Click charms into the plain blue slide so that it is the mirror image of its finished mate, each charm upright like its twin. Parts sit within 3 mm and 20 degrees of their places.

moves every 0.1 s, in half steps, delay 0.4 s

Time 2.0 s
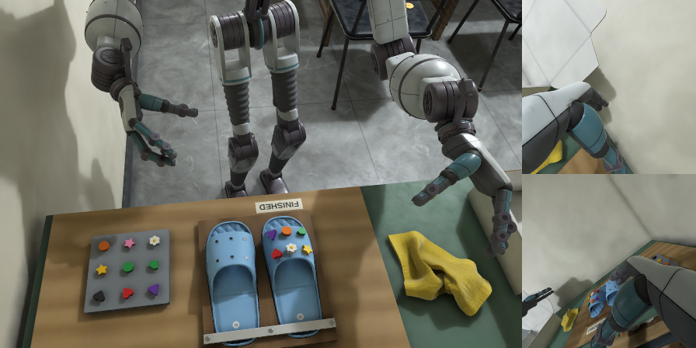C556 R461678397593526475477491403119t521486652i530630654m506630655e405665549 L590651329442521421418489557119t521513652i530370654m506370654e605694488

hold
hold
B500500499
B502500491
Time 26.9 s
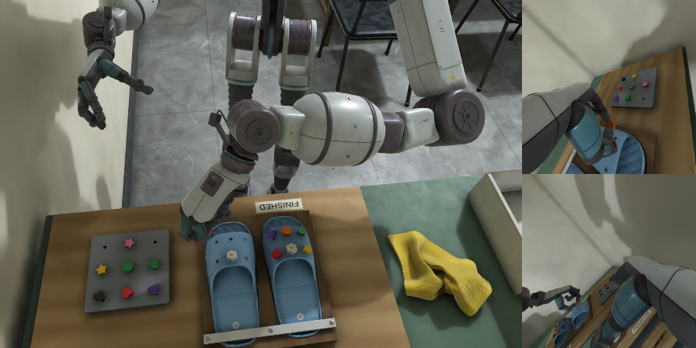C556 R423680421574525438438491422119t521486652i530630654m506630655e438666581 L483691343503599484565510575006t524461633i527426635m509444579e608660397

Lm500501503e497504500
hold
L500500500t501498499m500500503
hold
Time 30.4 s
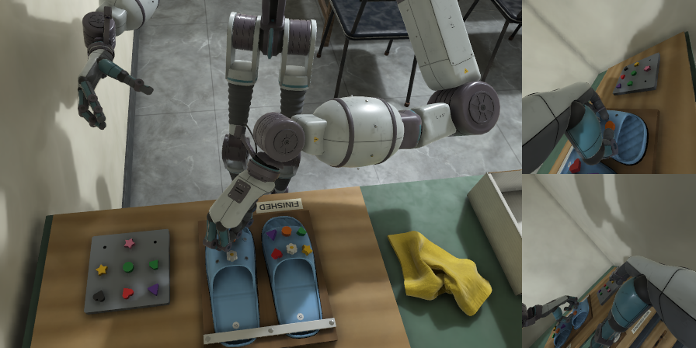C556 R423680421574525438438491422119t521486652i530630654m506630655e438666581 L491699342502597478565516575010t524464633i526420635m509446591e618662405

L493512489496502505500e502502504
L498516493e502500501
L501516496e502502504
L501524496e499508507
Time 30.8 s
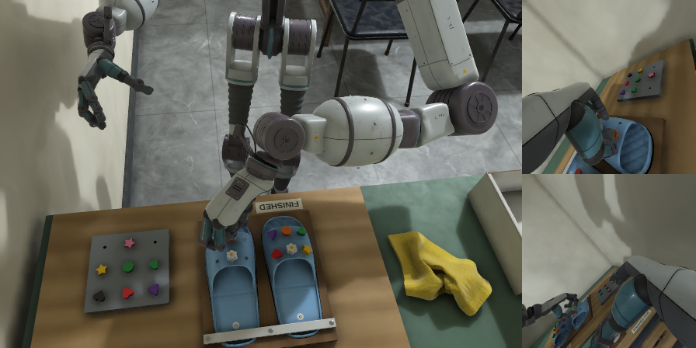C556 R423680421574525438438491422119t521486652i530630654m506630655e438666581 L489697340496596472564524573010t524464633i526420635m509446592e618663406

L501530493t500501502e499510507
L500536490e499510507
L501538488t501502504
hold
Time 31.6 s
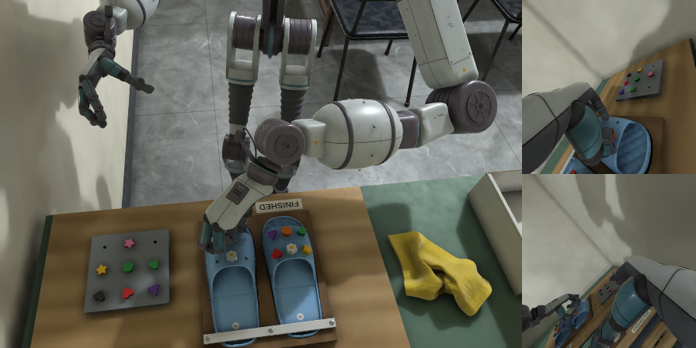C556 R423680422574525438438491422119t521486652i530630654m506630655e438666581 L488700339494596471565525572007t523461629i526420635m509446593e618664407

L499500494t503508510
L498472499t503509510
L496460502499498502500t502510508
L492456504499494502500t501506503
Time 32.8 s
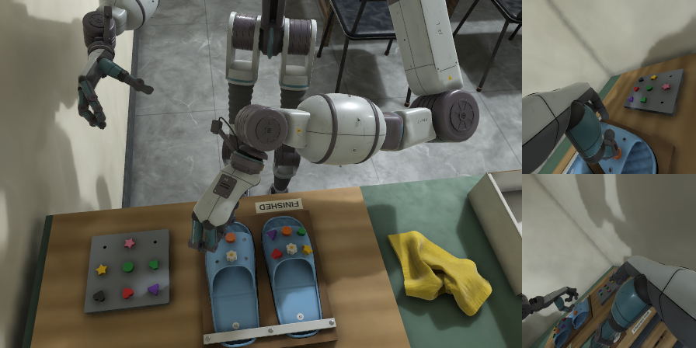C556 R423680421574525438438491422119t521486652i530630654m506630655e438666581 L483691337497597475548523584012t525465634i526419635m509446593e608667403

L467502477506462502500e412510489
L466504478508462503500e411508491
L465502480508460503500
L466498478508460503500
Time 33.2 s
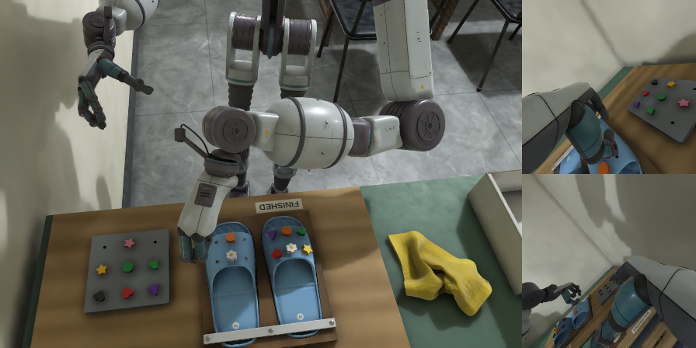C556 R423680421574525438438491422119t521486652i530630654m506630655e438666581 L476691333500598480523519595011t524465634i526419635m509446593e591672402

L465502480509462502500
L466504478509462502500
L465504477508462503500
L465508477508462503500
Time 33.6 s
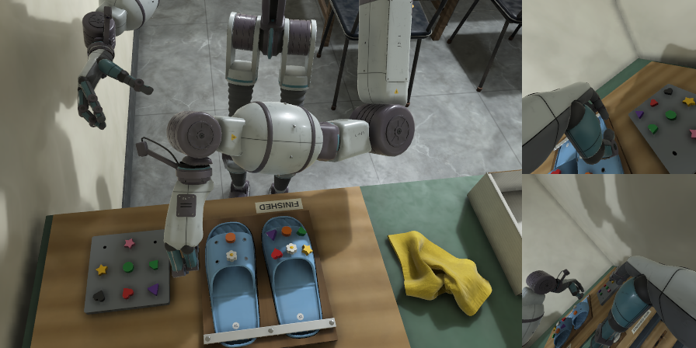C556 R423680421574525438438491422119t521486652i530630654m506630655e438666581 L469691328502599486496514599011t524465634i526419635m509446593e574674400

L461518475506464502500e422476489
L459532475506468502500e437460476
L461550475503478502500e462456468
L468562480502488501500e481462470
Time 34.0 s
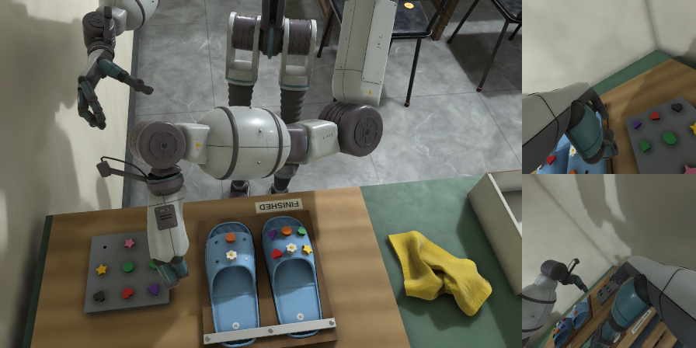C556 R423680421574525438438491422119t521486652i530630654m506630655e438666581 L462692324502600493470507595011t524465634i526419635m509446593e556673400

L478560485e493470474
L485540490e499476479
L494518495e503484487
Le504496495
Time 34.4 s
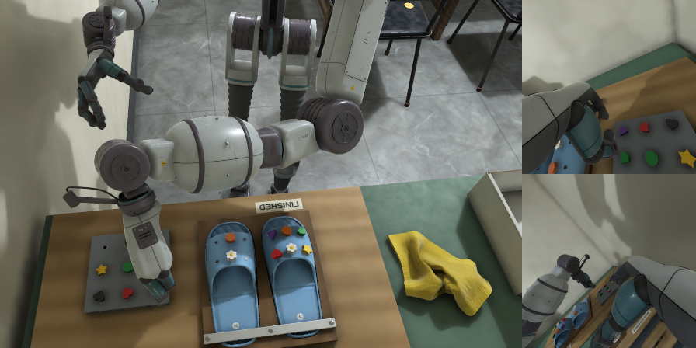C556 R422680421574525438438491422119t521486652i530630654m506630655e438666581 L454700319502600497452503588011t524465634i526419635m509446593e543667396

hold
hold
L500502500
hold
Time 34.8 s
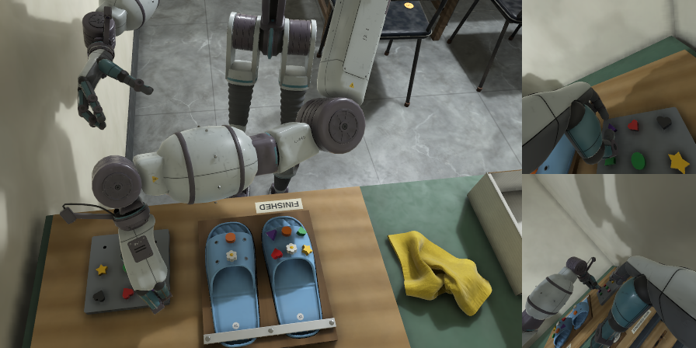C556 R423680421574525438438491422119t521486652i530630654m506630655e438666581 L452707318502600497451503587011t524465634i526419635m509446593e542662392

L500502500
L503510500502498501500e505498497
L507518498e511496493
L508522496e512494491
L507520498e511492493
L503516500e507496495
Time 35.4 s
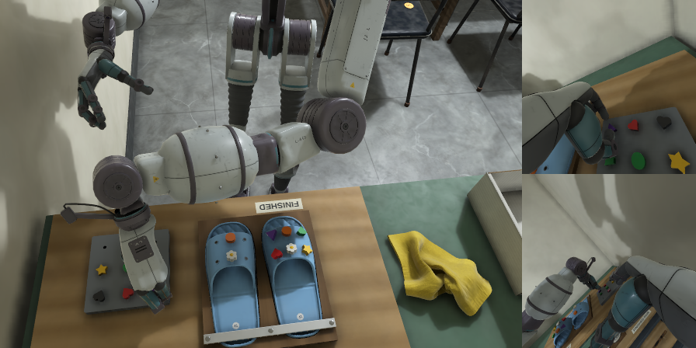C556 R423680421574525438438491422119t521486652i530630654m506630655e438666581 L452707318501600497451503587011t524465634i526419635m509446593e542662391

L501512498
hold
hold
hold
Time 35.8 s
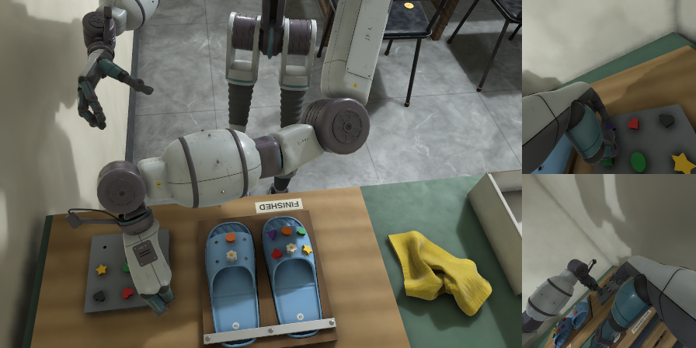C556 R423680421574525438438491422119t521486652i530630654m506630655e438666581 L453711317501600498450502587011t524465634i526419635m509446593e544661390

Lt500499500i500502500
Lt500496500i500505500
hold
Li501505500
Lt500502499i500501500
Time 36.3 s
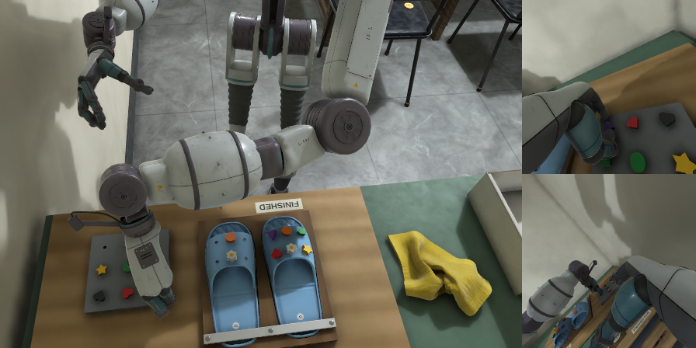C556 R423680421574525438438491422119t521486652i530630654m506630655e438666581 L453712317501600498450502587011t524465634i526419635m509446593e545661390

Lt500500499i500502499m500500499
Lt501497498i501503498m500500496
Lt501495498i501504498
Lm500500496
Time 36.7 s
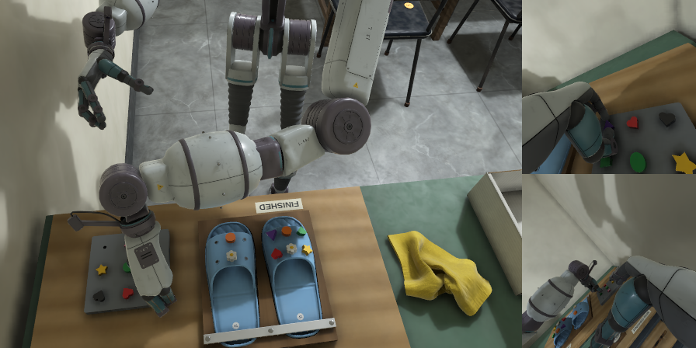C556 R423680421574525438438491422119t521486652i530630654m506630655e438666581 L453712317501600498450502587007t524462634i526424636m509446593e545661390

Lt500495498i500505498m500500496
Lm500500496
L500490500m500500496
L500474500t501495499m500500496
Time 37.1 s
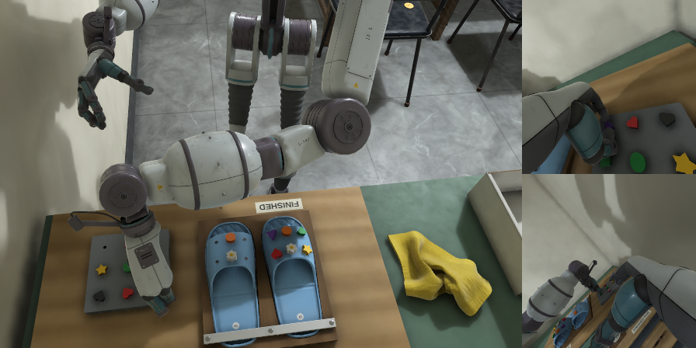C556 R423680421574525438438491422119t521486652i530630654m506630655e438666581 L453712317501600498450502587006t524462633i527425635m509446589e545661390

L500450500m500500496
L505434504
L529428515496506505500m500499497e552492485
L559436529494512511500e599508494
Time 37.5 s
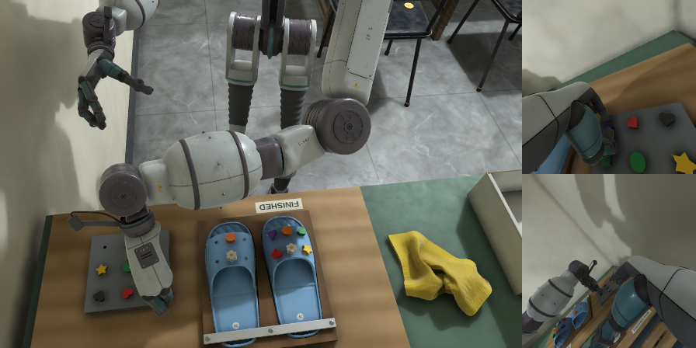C556 R423680421574525438438491422119t521486652i530630654m506630655e438666581 L453712317501600498450502587005t524462632i527425635m509446585e545660390

L592460542492518517500e641528509
L604478552491520518500e660536527
L611494557490522520500e671536541
L609492555490522520500e671524551
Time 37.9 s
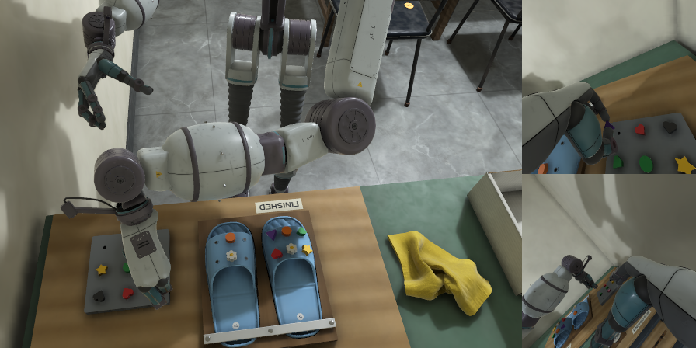C556 R422680421574525438438491422119t521486652i530630654m506630655e438666581 L455700318500600497452503587005t524461633i527425635m509445580e548658387

L611494557491522521500e673514562
L610494554491522521500e672504569
L610496554491522521500e670492578
L604500552490522520500e659482582
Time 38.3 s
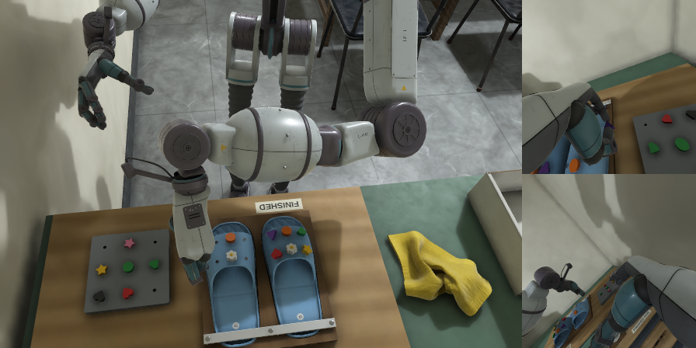C556 R423680421574525438438491422119t521486652i530630654m506630655e438666581 L473693327487599490463504593006t524461633i527425635m509445579e579664391

L573516537493516515500e617484572
L535540520497512510500e564498551
L503544502e520508526
L491540495e500512513
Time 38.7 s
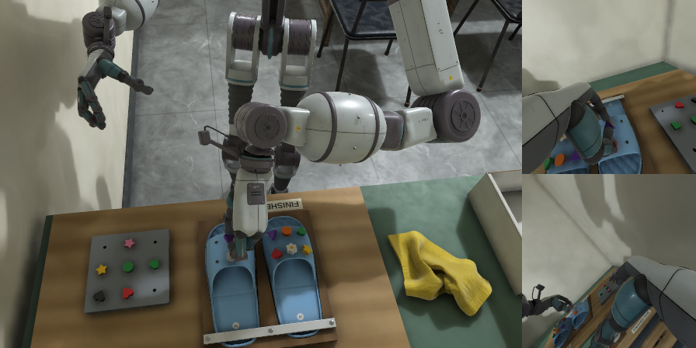C556 R423681421574525438438491422119t521486652i530630654m506630655e438666581 L494692338472595486477507597006t524461633i527425635m509445579e612665405

L491522495e492508504
Le498504503
hold
hold
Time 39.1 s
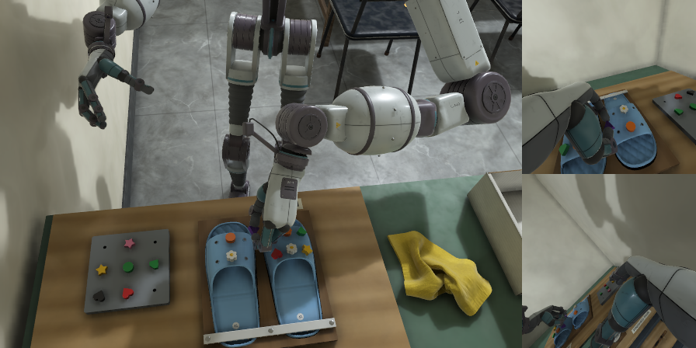C556 R423680421574525438438491422119t521486652i530630654m506630655e438666581 L504697343463592485485509598006t524461633i527425635m509445579e628664415

hold
L494502501494496501500
L490502503490492503500
L489504504490492503500
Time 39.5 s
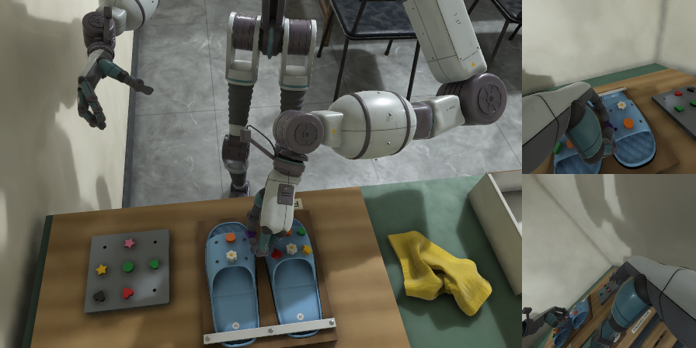C556 R423680421574525438438491422119t521486652i530630654m506630655e438666581 L503700343463592486485509598006t524461633i527425635m509445579e627665416

L492502504492492501500
L493504502
L496506499497498500500
L497506498
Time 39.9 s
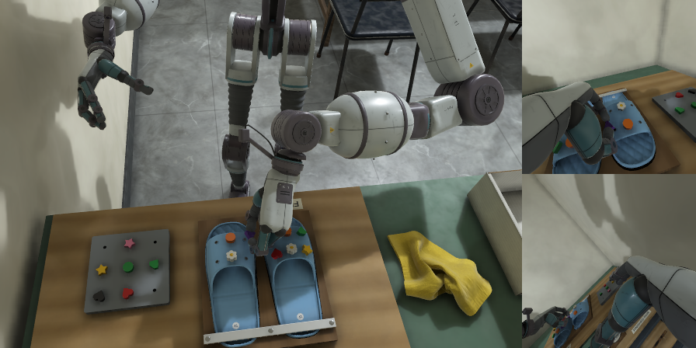C556 R423680421574525438438491422119t521486652i530630654m506630655e438666581 L502700343463591482482512598006t524461633i527425635m509445579e626667417

L498510499
L496510499
L497510498
L497506498
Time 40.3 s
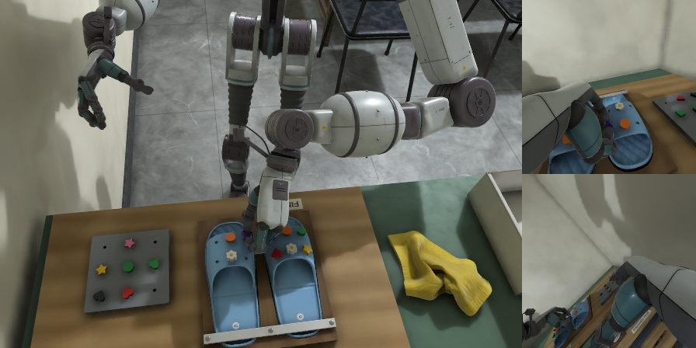C556 R423680421574525438438491422119t521486652i530630654m506630655e438666581 L500701343463590477479516596006t524461633i527425635m509445579e624670418

L498504499
hold
hold
Lt500498499i500503499
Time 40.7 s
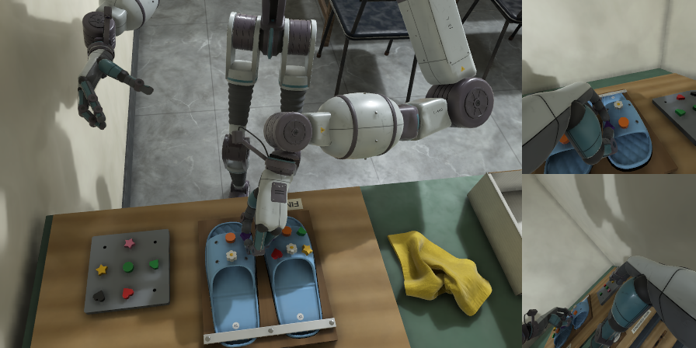C556 R423680421574525438438491422119t521486652i530630654m506630655e438666581 L500703342463590477479516596006t524461633i527425635m509445579e623670419

Lt500501500i500501500
Li500499500
hold
Lt500501500i500499500
Li500499500
Lt500503500i499497500
hold
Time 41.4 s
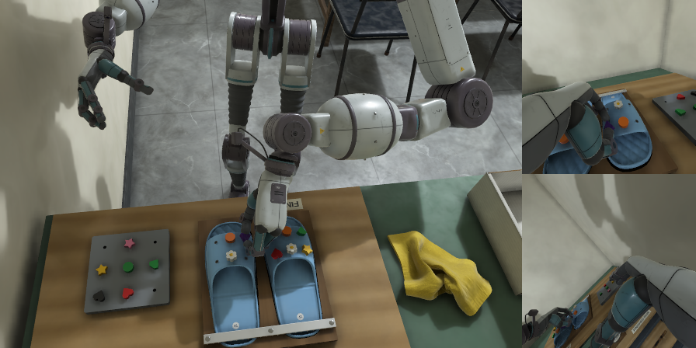C556 R423680421574525438438491422119t521486652i530630654m506630655e438666581 L500703342463590477479516596008t524463633i527424635m509445579e623671419

Lt500501500m500500502
Lt500499500i500499500m500501507
L503492502i500499500m500500507
L509480505m500500508e511488493
L511476499496498499500m500500507
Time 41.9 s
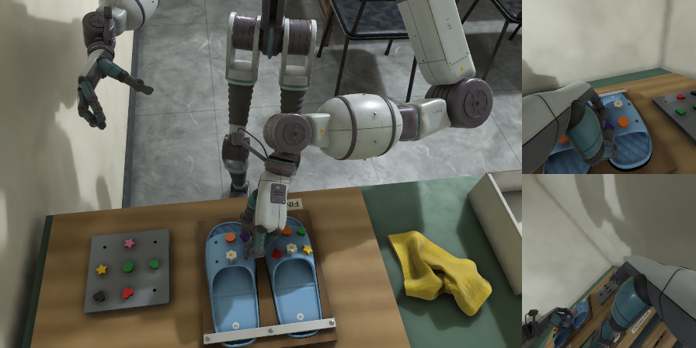C556 R423680421574525438438491422119t521486652i530630654m506630655e438666581 L500703342463590477479516596012t524466633i526421635m509445579e623671419

L510482485488494496500
L505492478485494496500m500500503
L500502480487494497500
L497510488m500500501
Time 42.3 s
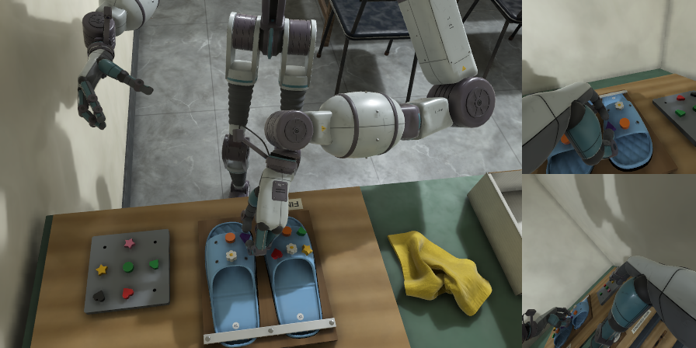C556 R423680421574525438438491422119t521486652i530630654m506630655e438666581 L501701343463590477479516596011t524465633i526420635m509445588e624670418

L495514493
L494516495
L492524494
L489530491t501500502
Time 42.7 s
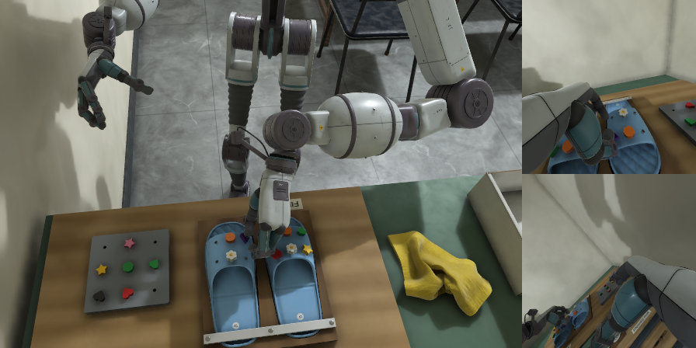C556 R423680421574525438438491422119t521486652i530630654m506630655e438666581 L502699339466588467475525594011t524464633i526420635m509445592e623670418

L489534489e488508499
L490534487
Lt502503505
Lt503503506
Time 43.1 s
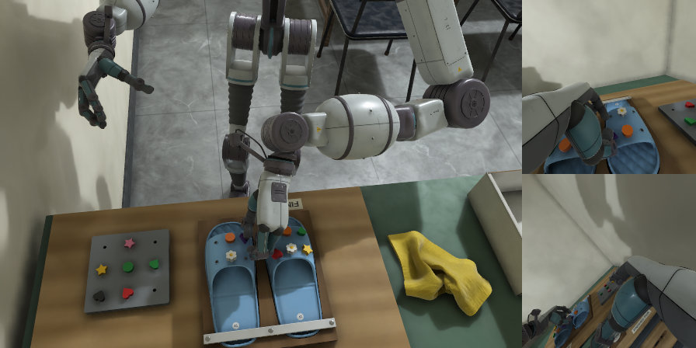C556 R423680421574525438438491422119t521486652i530630654m506630655e438666581 L501701339465588467475525594009t523463630i526420635m509446593e622671419

Lt503504507
Lt503505508
L494526485t503506509
L505502491t503507509
L515474497t503507510
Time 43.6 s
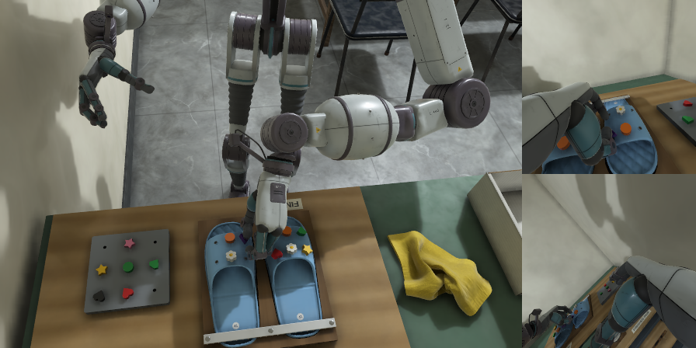C556 R423680422574525438438491422119t521486652i530630654m506630655e438666581 L500701339465588468476524594007t523461628i526420635m509446593e622671418

L519460502t502508508e517484495
L511452506497500498500t500503503e513478490
L478460506501512493500t499497496e488480470
L437474496504522485500t498495494e457484448
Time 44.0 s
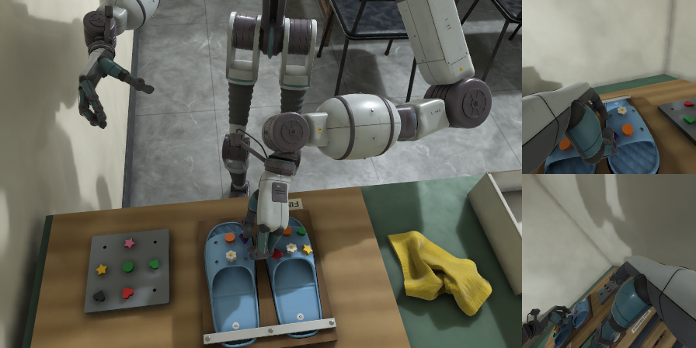C556 R423681421574525438438491422119t521486652i530630654m506630655e438666581 L501700339465588468476524594009t525463634i526420635m509446593e622671418

L405492489508530481500e432486431
L390496482506534479500e420480424
L388500483507534478500e416478426
L389500486508534481500e410474430
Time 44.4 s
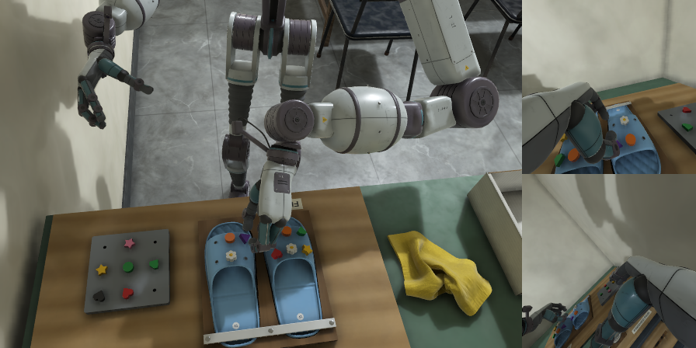C556 R423680421574525438438491422119t521486652i530630654m506630655e438666581 L500692340467589470481525595013t525466637i526420635m509446593e624668416

L389498486508534481500e408468433
L389500486508536481500e404464437
L387502485508536481500e401462442
L388502483508534481500e397460447
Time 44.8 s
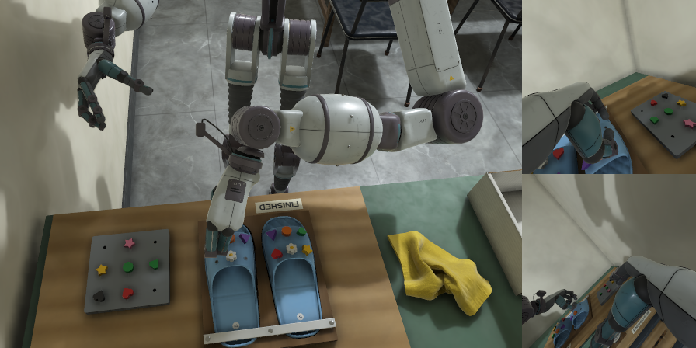C556 R422680420574525438438491422119t521486652i530630654m506630655e438666581 L479692337475595481506522597010t524464633i526420635m509446593e608664401

L387504485508534481500e392458450
L389506486508532481500e390458459
L396522487507526485500e395470476
L406536487503520490500e405486491
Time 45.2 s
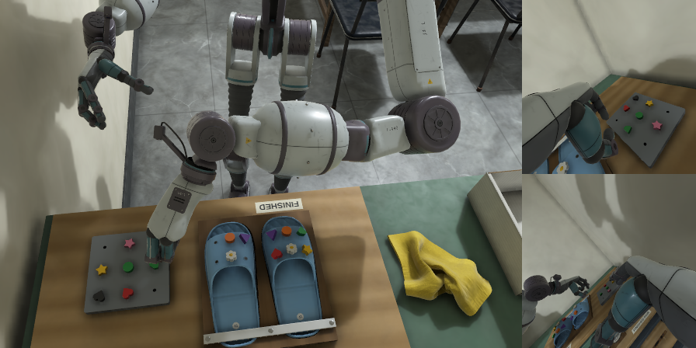C556 R423680421574525438438491422119t521486652i530630654m506630655e438666581 L457692334485598491532514594010t524464633i526420635m509446593e589657388

L422556492e422504505
L439560493500504500500
L458552495
L472540496499500502500
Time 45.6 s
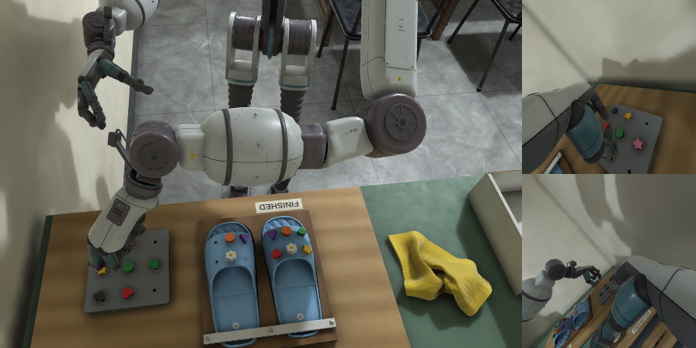C556 R423680421574525438438491422119t521486652i530630654m506630655e438666581 L436694331497600497552504586010t524464633i526420635m509446593e567649380

L486522499
L496510499
hold
hold
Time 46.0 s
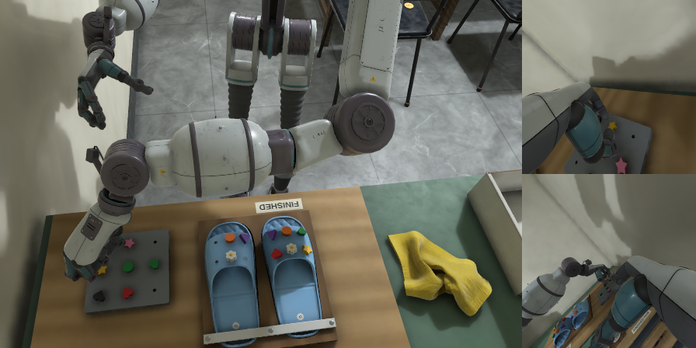C556 R423680421574525438438491422119t521486652i530630654m506630655e438666581 L424705330499600498555502584010t524464633i526420635m509446593e552650381

hold
L499510494
L497518490
L497522490
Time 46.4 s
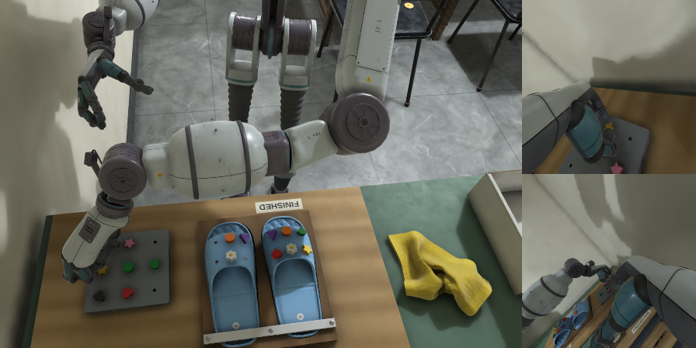C556 R423680421574525438438491422119t521486652i530630654m506630655e438666581 L423707330498600498555503584010t524464633i526420635m509446593e550651382

L496518492
L499516494
L500514497
L500508500
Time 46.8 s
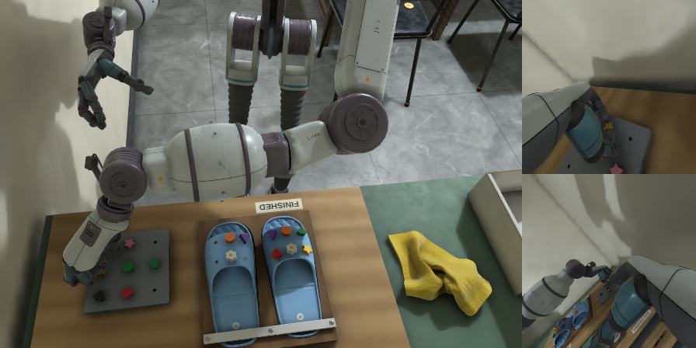C556 R423680421574525438438491422119t521486652i530630654m506630655e438666581 L422709329498600498555503584010t524464633i526420635m509445593e550652383

L500504500
hold
hold
Lt500499500i500503500
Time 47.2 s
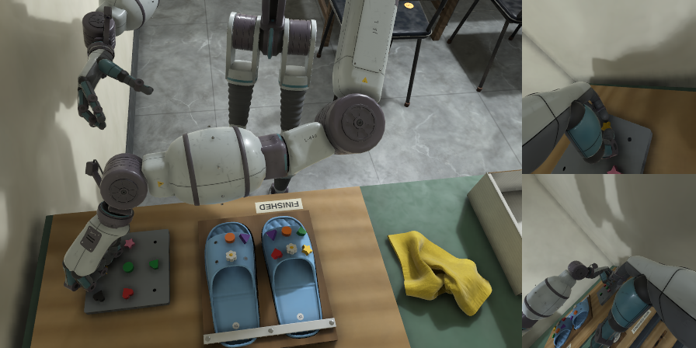C556 R423680421574525438438491422119t521486652i530630654m506630655e438666581 L422712328498600498555503584010t524464633i526420635m509446593e549653383

Lt500497500i501505500
hold
Lt500497500i501505500
Lt500497500i500505500
Lt500497500
Lt500496500i500505500
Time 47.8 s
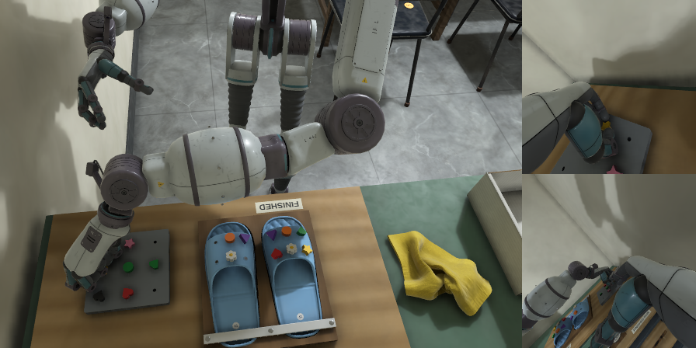C556 R423680421574525438438491422119t521486652i530630654m506630655e438666581 L422712328498600498555503584007t524462633i527424635m509446593e549653384

Lt500500499i500501499
Lt501498498i501503498m500500497
Lm500501496
Lt500496499
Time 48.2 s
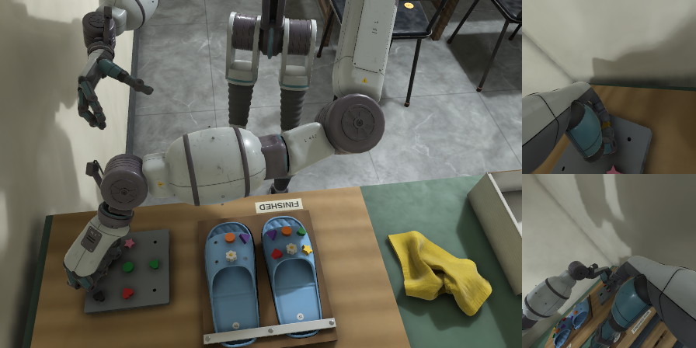C556 R423680421574525438438491422119t521486652i530630654m506630655e438666581 L422712328498600498555503584002t524460634i527428635m509446593e549653384

Lt500497499m500500496
L500494500m500500496
L500484500m500500496
L500466500i500502499m500499497
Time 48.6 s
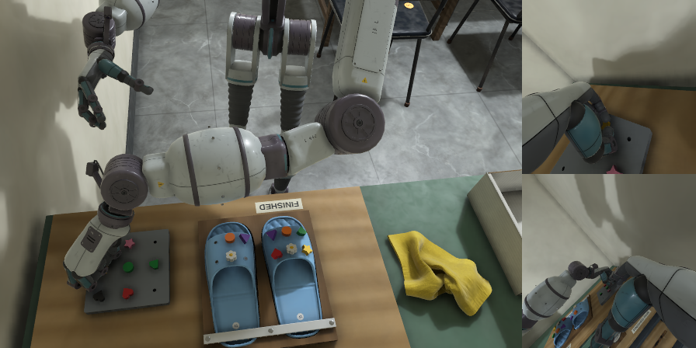C556 R423680421574525438438491422119t521486652i530630654m506630655e438666581 L422712328498600498555503584002t525460633i527429635m509446590e549653384

L500446500e504472482
L514432501500498497500
L537426501496492492500i500503499
L568444505494484485500
